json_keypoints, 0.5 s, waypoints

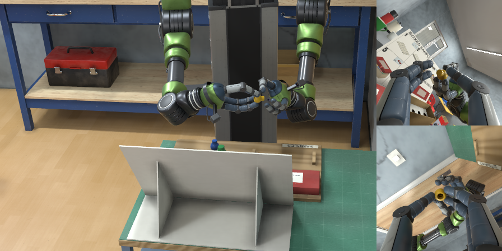R 496 -4 234, -8 99 -14, -43 -16 -89, 15, tips 0 -16 145, 12 17 146, -12 16 146. L 484 35 227, 84 -40 38, -54 -45 71, 26, tips 0 22 145, 12 -20 147, -12 -21 147. Base. Camera 2076 -109 1074, -86 -5 -50, -2 100 -7
{"right": {"points": [505.5, -122.7, 250.6, 503.7, -1.4, 249.5, 488.4, -7.1, 218.2], "thumb": [0.0, -15.9, 145.0], "index": [11.5, 17.1, 146.2], "middle": [-11.5, 15.9, 146.3]}, "left": {"points": [383.3, 82.4, 182.3, 471.3, 24.1, 243.8, 496.1, 45.1, 210.9], "thumb": [0.0, 22.4, 145.3], "index": [11.5, -20.3, 146.8], "middle": [-11.5, -21.4, 146.9]}, "base": [0.0, 0.0, 0.000]}

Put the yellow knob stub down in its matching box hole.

{"right": {"points": [529.8, -145.7, 265.9, 513.4, -34.7, 221.9, 508.6, -44.3, 204.4], "thumb": [0.0, -8.9, 142.8], "index": [11.5, 10.6, 144.3], "middle": [-11.5, 10.3, 144.3]}, "left": {"points": [366.5, 101.0, 178.5, 447.7, 20.0, 220.9, 475.2, 47.5, 195.2], "thumb": [0.0, 22.2, 145.2], "index": [11.5, -21.0, 147.0], "middle": [-11.5, -21.1, 146.8]}, "base": [0.2, -0.1, 0.000]}
